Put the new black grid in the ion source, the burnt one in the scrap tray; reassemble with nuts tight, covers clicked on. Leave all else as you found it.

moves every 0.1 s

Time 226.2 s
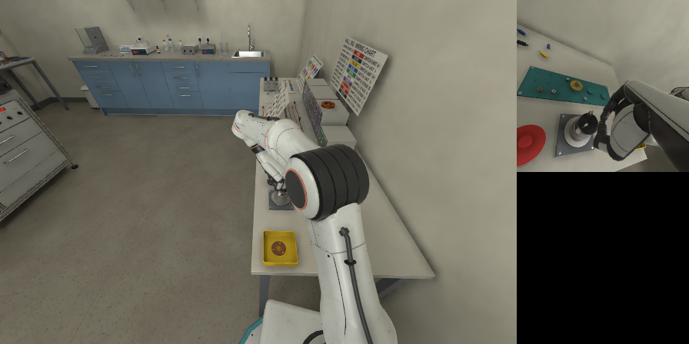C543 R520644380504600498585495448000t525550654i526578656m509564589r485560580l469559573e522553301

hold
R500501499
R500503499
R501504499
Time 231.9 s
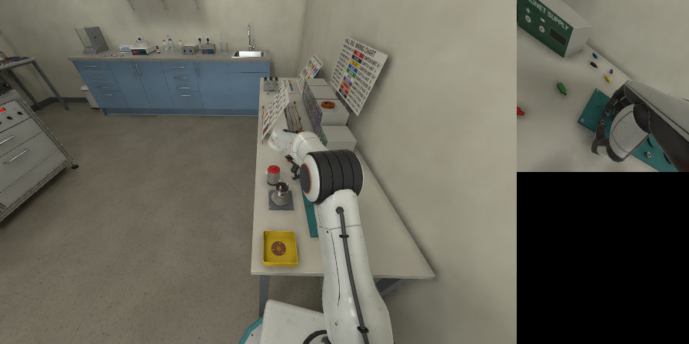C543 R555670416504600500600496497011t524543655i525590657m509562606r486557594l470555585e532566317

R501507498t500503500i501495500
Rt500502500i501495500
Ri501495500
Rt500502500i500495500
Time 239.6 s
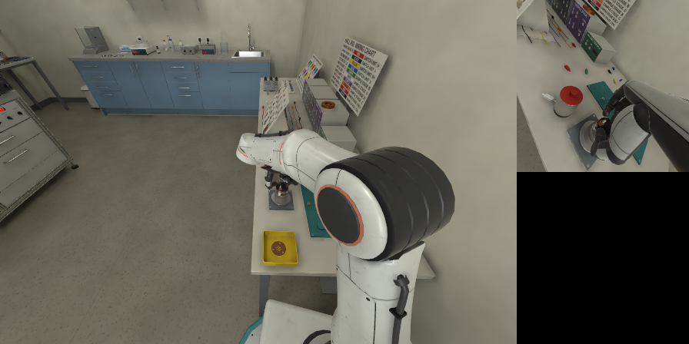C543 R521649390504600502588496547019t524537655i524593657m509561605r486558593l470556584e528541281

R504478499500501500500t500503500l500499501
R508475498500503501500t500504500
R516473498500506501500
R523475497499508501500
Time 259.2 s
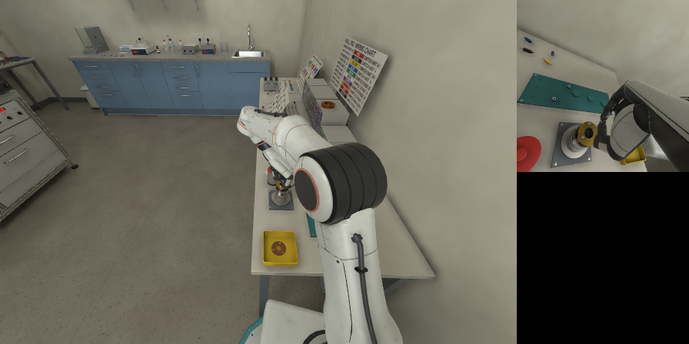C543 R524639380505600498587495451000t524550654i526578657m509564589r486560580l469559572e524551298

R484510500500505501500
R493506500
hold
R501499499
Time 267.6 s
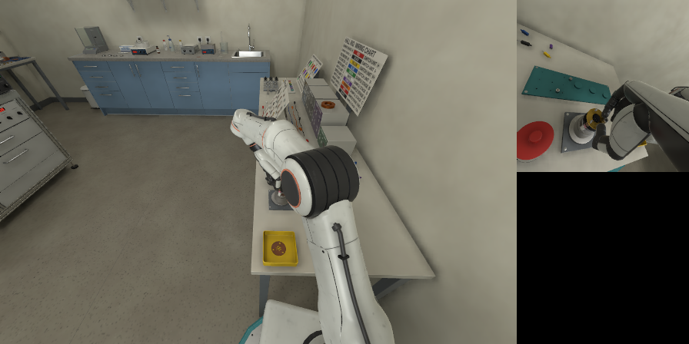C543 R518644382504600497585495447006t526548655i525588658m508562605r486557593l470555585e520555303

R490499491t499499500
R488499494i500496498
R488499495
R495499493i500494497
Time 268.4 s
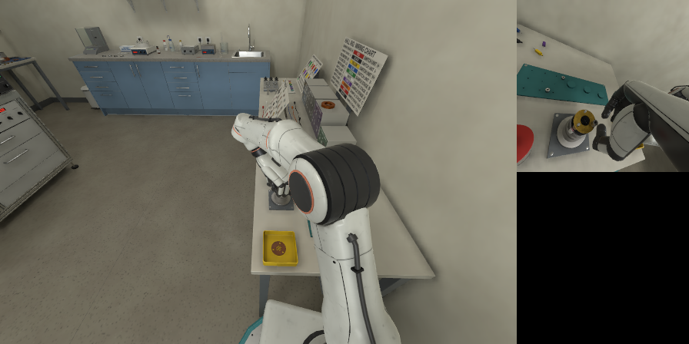C543 R520644376503600498585496448005t525547655i525586656m508561605r486557593l470555585e523550297

R503500512
R505500513
R508499512
R506499509t504502499
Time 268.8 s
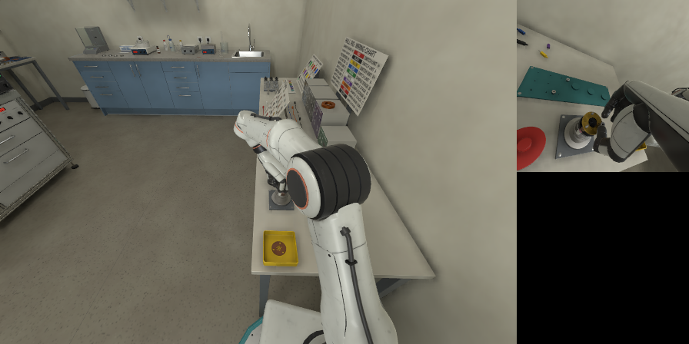C543 R522644380504600497585496448008t523545656i525586657m509561605r486557593l470555585e523553301

R495499507t503504499
R485500504t502503499
R486500497t500501500
R491499492t499499500
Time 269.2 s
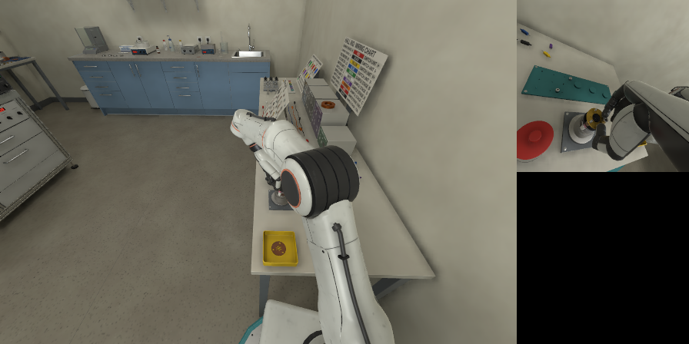C543 R518644382504600497585495447006t526548655i525588658m509562606r486557593l470555585e520555303

R490499491
R487499493i500496498
R489499495i500494498
R496499493i500494497
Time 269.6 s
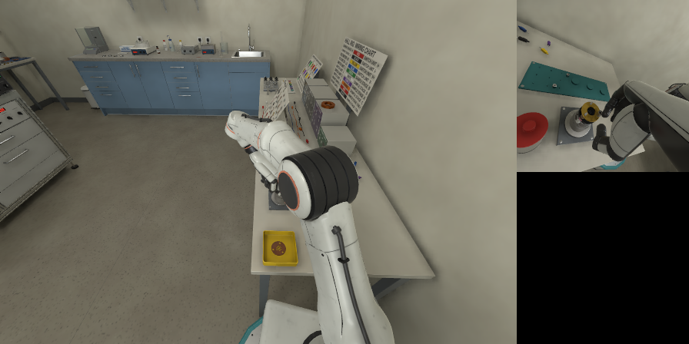C543 R513644380504600498585496447006t525547655i525588657m509561605r486557593l470555585e519555302

R513499486i501495498
R526499483i500499500
R521498494i500501501
R509498506
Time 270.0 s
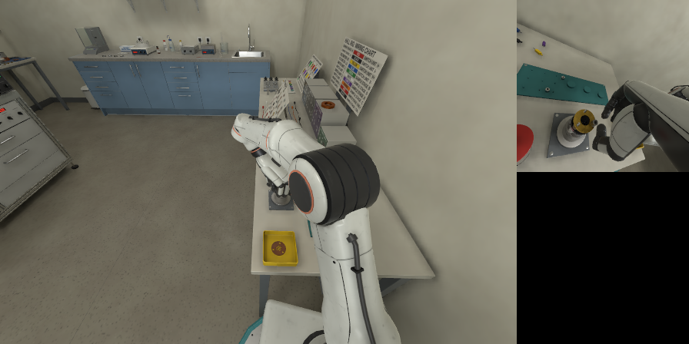C543 R520644376503600498585496448005t525547655i525585656m509561605r486557593l470555585e523550297

R504499512
R505500512
R505500508t504501500
hold
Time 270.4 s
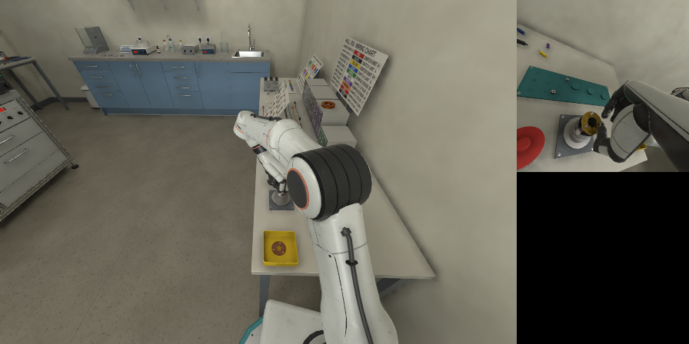C543 R521644380503600497585496448008t523544655i525586657m509561606r486557593l470555585e522553300

Rt504504499
hold
Rt503505499
R503499501t502506499
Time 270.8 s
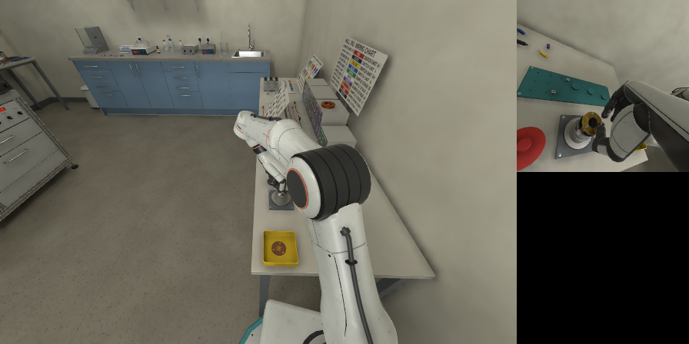C543 R521644380504600497585496448008t525544655i525586657m509561606r486557593l470555585e522553301

R506499505t502506498
R503499507t501506498
R491499506t501506498
R484500501t499501500
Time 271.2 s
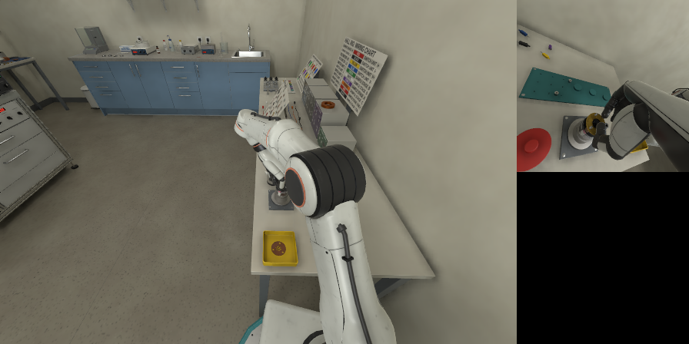C543 R520644383503600497585496447002t526550654i525586657m509561606r486557593l470555585e521555303

R487500495t498498501
R491499491t498497501
R489499492i500497499
R488499494t500498500
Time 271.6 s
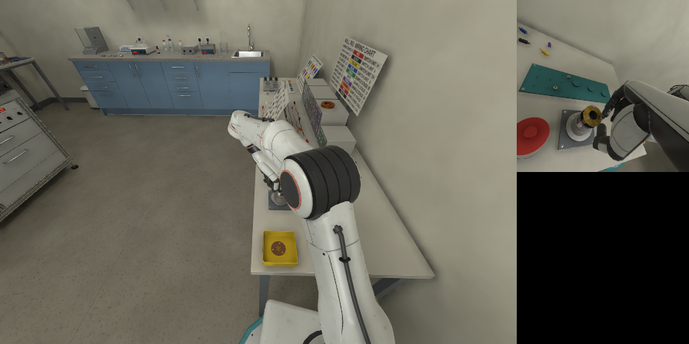C543 R515644380504600498585496447006t525548655i525590658m509562606r486557593l470555585e520555302

R489499495t500499500i500494498
R500499491i501494497
R519499484
R527499486i500500499
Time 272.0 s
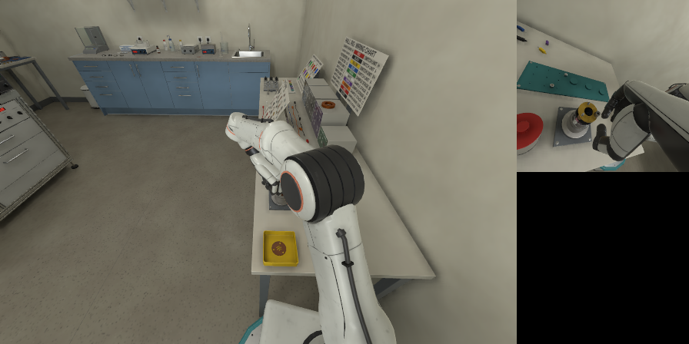C543 R517645376504600498585495448004t524547655i526585656m509561605r486557593l470555585e521552299

R516498498i500501501
R506499509
R504500512
R506499512
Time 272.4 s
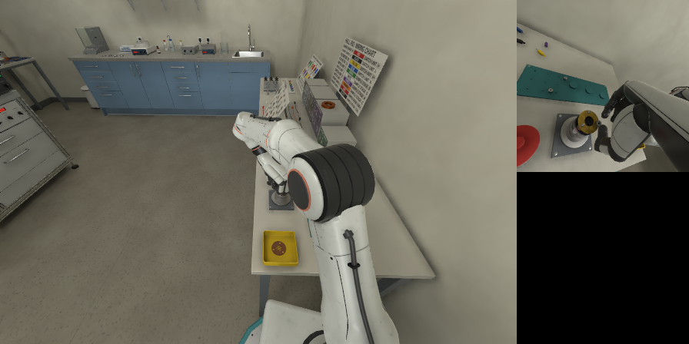C543 R521644378503600497585496448006t521546655i526586657m509561606r486557593l470555585e523552300

R508499511t504501500
R503500509t504503499
R492500507t503504499
R484500502t501502499
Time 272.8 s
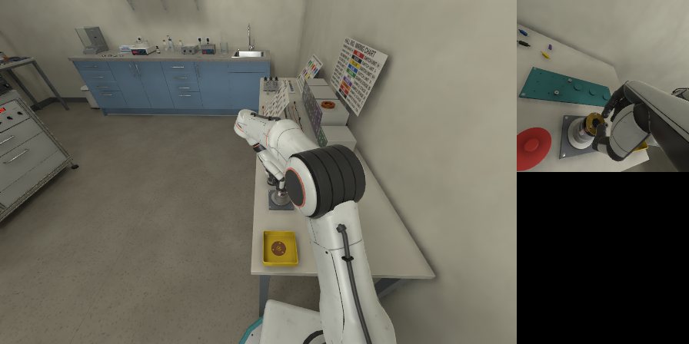C543 R520645382503600497585496447005t525547655i526586657m509561606r486557593l470555585e521555303

R487499495t499500500
R491499491
R489499492
R487499493i500496498
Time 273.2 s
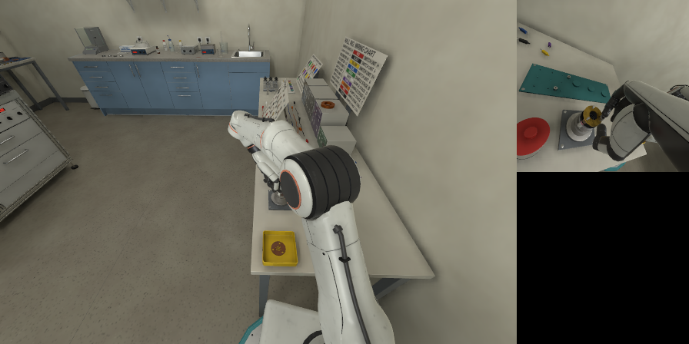C543 R516645381504600498585495448007t525548655i525590658m509562606r486557593l470555585e520555302

R489499494i500494497
R500499492i500494497
R520499485i500497499
R527499485i500500501
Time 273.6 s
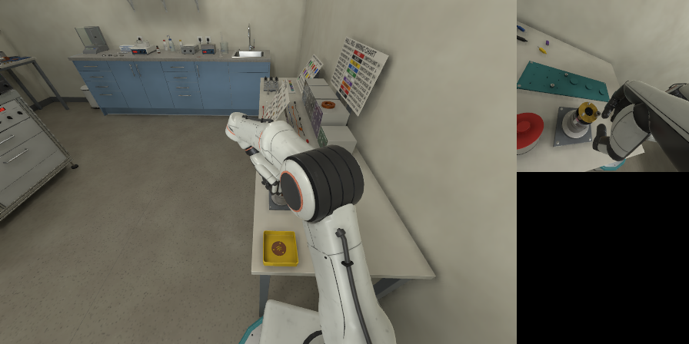C543 R517645377504600498585495448005t524547655i525585656m509561605r486557593l470555585e521552299

R516498497
R506498509
R504500513
R506500512
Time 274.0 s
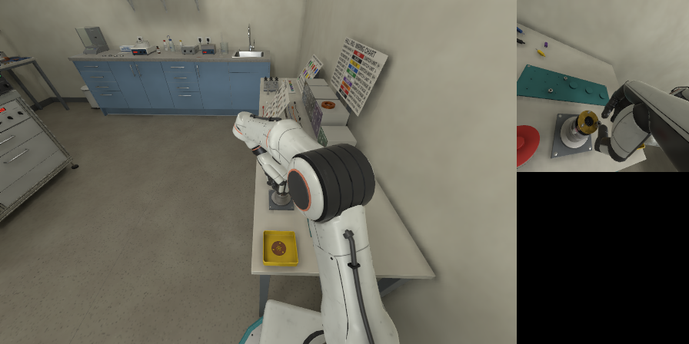C543 R521644378503600497585496448006t520546655i525586657m509561605r486557593l470555585e523552300

R508500511t505501500
R503499509
R492499507t504504499
R484500502t501502499
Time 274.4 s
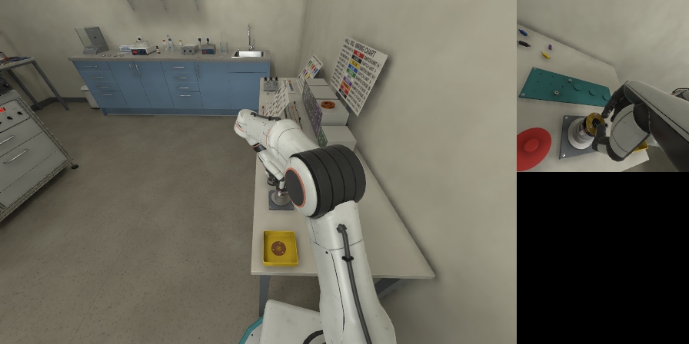C543 R520644382503600497585496447005t525547655i525586657m509561605r486557593l470555585e521555303

R487500495t499501500
R491499491
R489499492t499499500i500497499
R487499493i500496498
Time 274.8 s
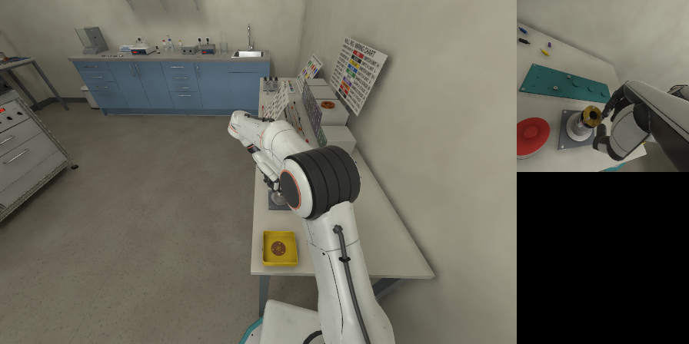C543 R515645381504600498585496447007t525548655i525590658m509562606r486557593l470555585e520555302

R489499494i501494497
R499499493i501494497
R516499488i500498499
R523499489
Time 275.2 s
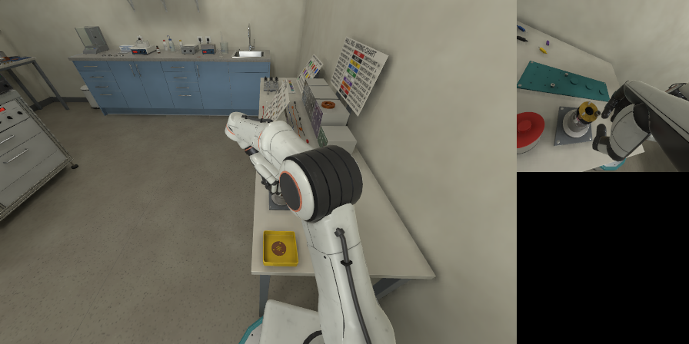C543 R516645377504600498585495448005t525547654i526585656m509561605r486557593l470555585e521553299

R516498499i500501501
R508499507i500501501
R507500509
R508499509t500501500
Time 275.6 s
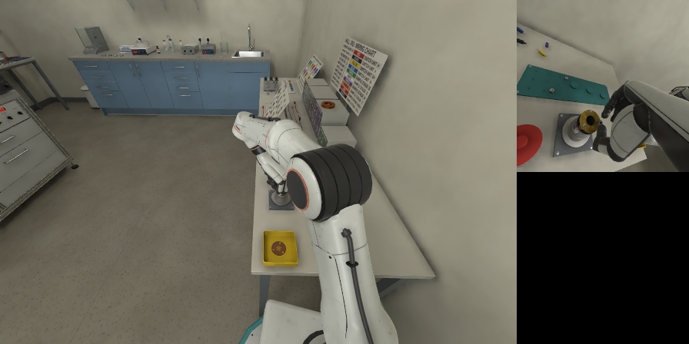C543 R520645379503600497585496448007t523546655i525586657m509561606r486557593l470555585e522552300

R509499508t501502500
R503500507
R491500506t502504499
R484500502
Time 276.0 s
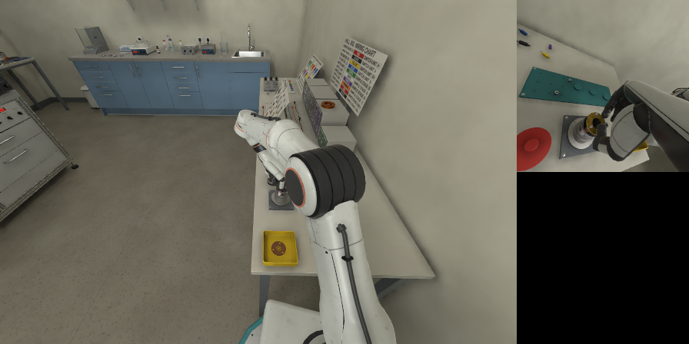C543 R520645382503600497585496447005t524548655i525586657m509561606r486557593l470555585e521555303

R487499495t501500500
R491499490t500499500
R489499491i500497499
R488499494i500495498
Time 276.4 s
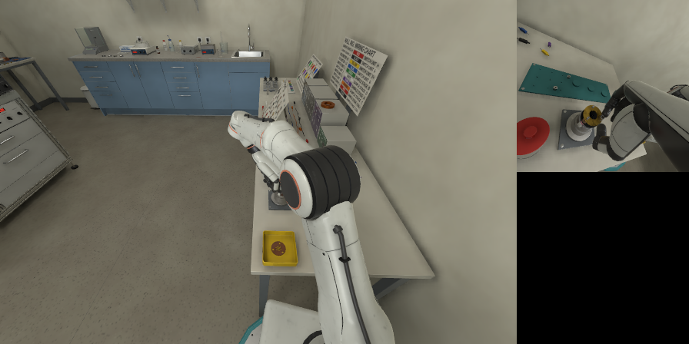C543 R515645380504600498585496448007t525548654i525590658m509562606r486557593l470555585e520555302

R490499495
R499499493i500494497
R515499487i500497499
R523498488i500499500
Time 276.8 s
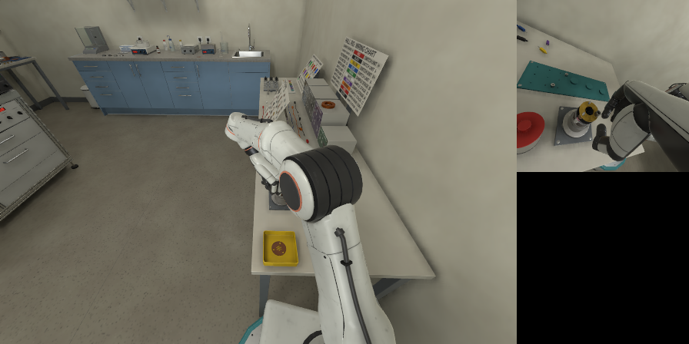C543 R516645377504600498585495448005t525547654i525585656m509561605r486557593l470555585e521553299

R516498499i500501501
R508499508
R507500510
R508499509
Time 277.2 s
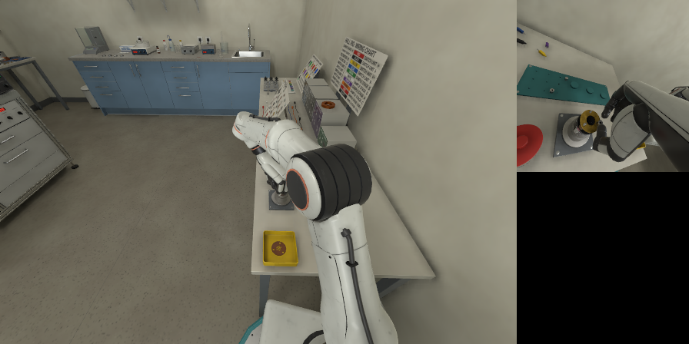C543 R520645379503600497585496448006t523546655i525586657m509561605r486557593l470555585e522553300

R509499508
R503499507t501503500
R491499506
R484500502
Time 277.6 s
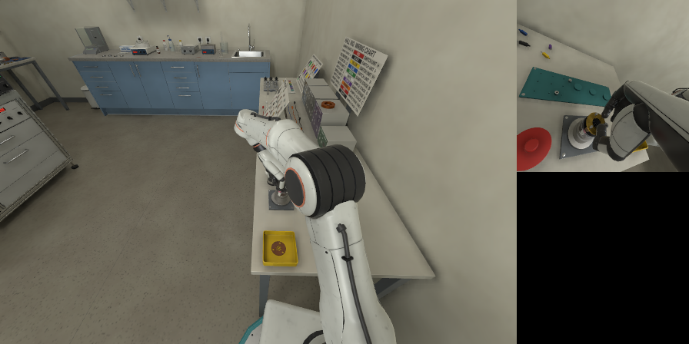C543 R520645383503600497585496447005t524548655i525586657m509561606r486557593l470555585e521555303

R488500494
R491499490t500499500
R489499491i500497499
R487499494
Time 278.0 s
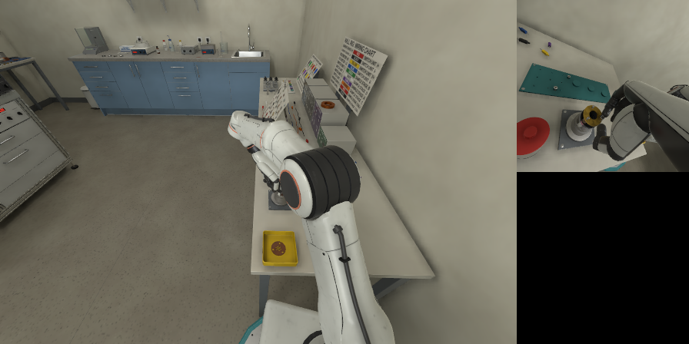C543 R515645380504600498585496448007t524547655i525590658m509562606r486557593l470555585e520555302

R489499495i500494498
R499499493
R516499487
R523499489i500500499
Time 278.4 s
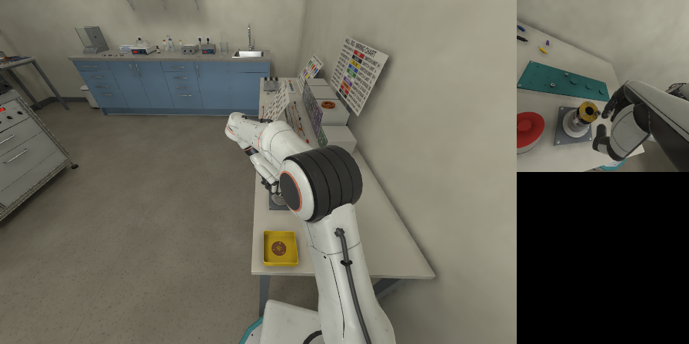C543 R516645377504600498585495448005t524547655i525585657m509561605r486557593l470555585e521553299

R516498499i500501500
R508499507
R507499509
R507499507
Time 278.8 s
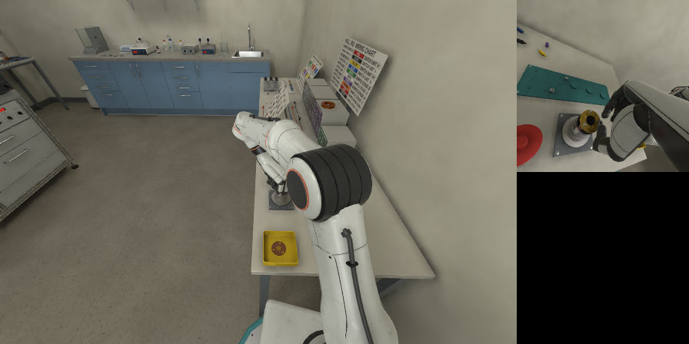C543 R520645379503600497585496448007t523546655i525586657m509561606r486557593l470555585e522552300

R505500503t501502499
Rt502503499
R503499499t502504499
hold
R504499501t503505499
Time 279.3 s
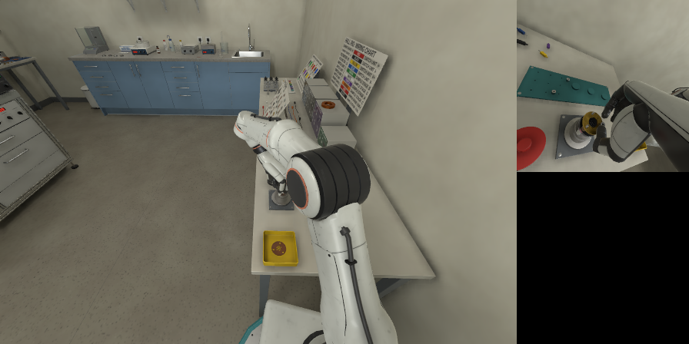C543 R521645380504600497585496448008t523544655i525586657m509561606r486557593l470555585e522553301

R506499504t503506498
R502499507
R491499506t502506498
R484500501t500501500
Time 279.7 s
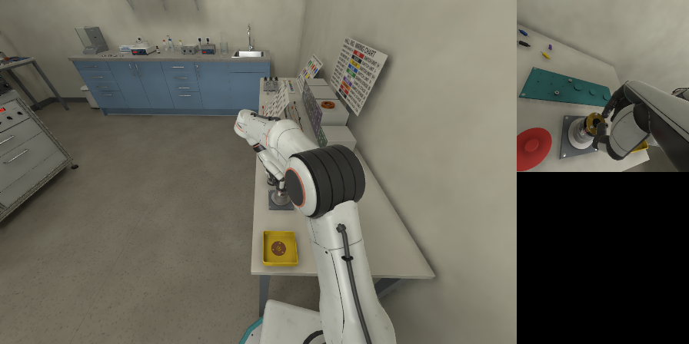C543 R520645383503600497585496447003t526550654i525586657m509561606r486557593l470555585e521555303

R487500495t499498501
R492499491
R489499491i500497499
R487499493t499499500i500495498
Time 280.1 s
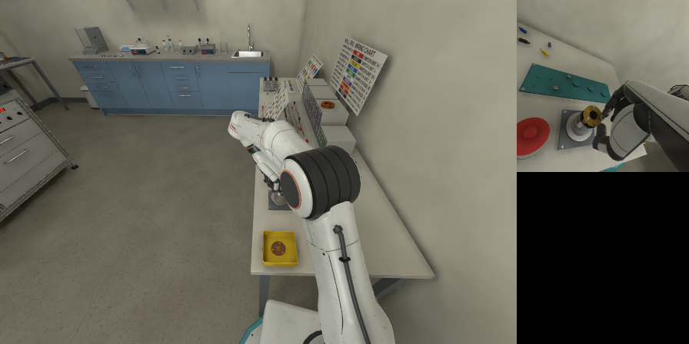C543 R515645380504600498585496448006t525548655i525590658m509562606r486557593l470555585e520555302

R489499495
R499499493i501494498
R516499487i500498499
R523498489i500500501
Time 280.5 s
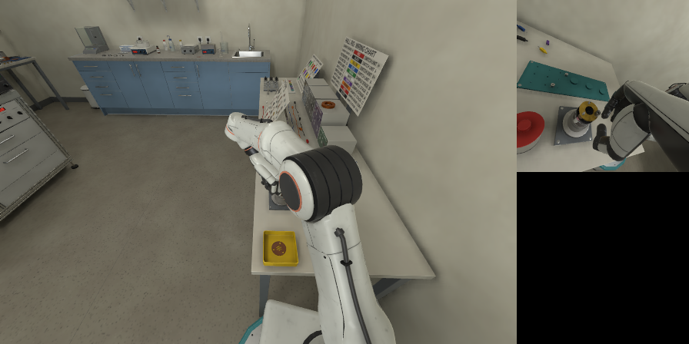C543 R516645377504600498585495448004t524548654i525585656m509561605r486557593l470555585e521553299

R516498499
R508499508
R507500509
R509499508t501500500i500500499
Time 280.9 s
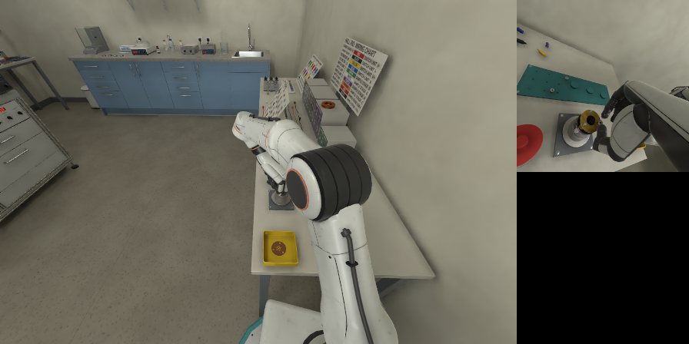C543 R520645379503600497585496448006t523546655i525586657m509561605r486557593l470555585e522553300

R509499508
R503499508
R491500506t502504499
R484500501
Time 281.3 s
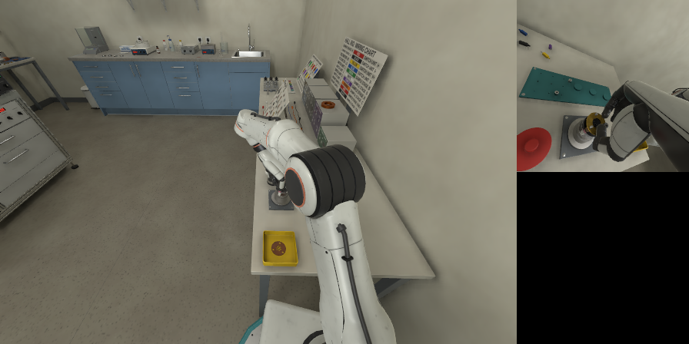C543 R520645383503600497585496447005t524547655i525586656m509561606r486557593l470555585e521555303

R487499495t500501500
R491499491t500499500
R489499492
R487499493i500495499
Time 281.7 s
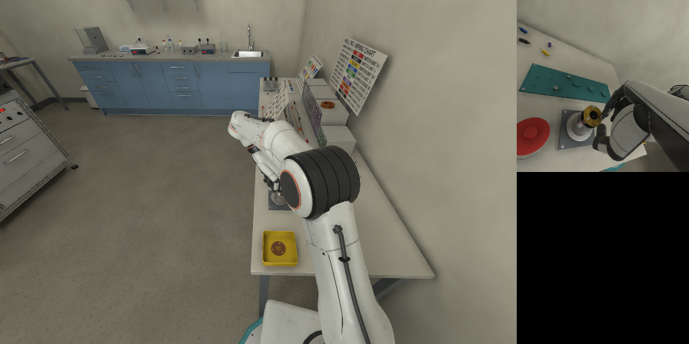C543 R515645381504600498585496447007t525547654i525590658m509562606r486557593l470555585e520555302

R489499494i500494498
R497499494500497500500i501493498
R511499492500492500500i500497499
R519499494500488500500i499500500
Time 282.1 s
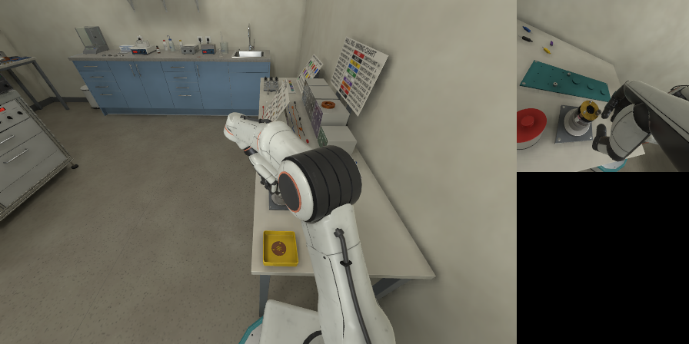C543 R515645378504600498588495452005t525547654i525585656m509561605r486557593l470555585e520553299

R516499503500486500500i500501500
R509500508500489500500
R504500505
hold
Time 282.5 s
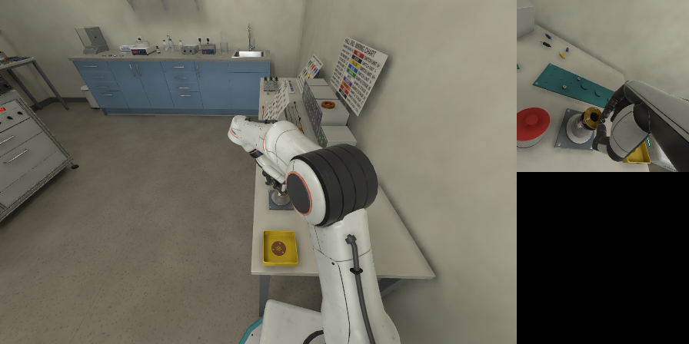C543 R519645380504600498594496466005t525547654i525586656m509561606r486557593l470555585e522550296

hold
hold
R501499499500499500500t499505500i500496500
hold
Ri500495500
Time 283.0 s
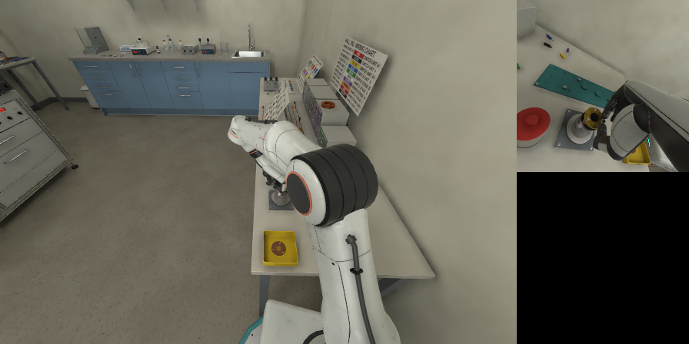C543 R519645380504600498594495467000t524551654i526583657m509561605r486557593l470555585e522550296

Rt500503500i500495500
Rt501501499i501497499
Rt502511494i502489493m500501497r500501497l500501497
Rt503519489i504481488m500499495r500500496l501501496
Rt503523487i504478486m500500495r500500496
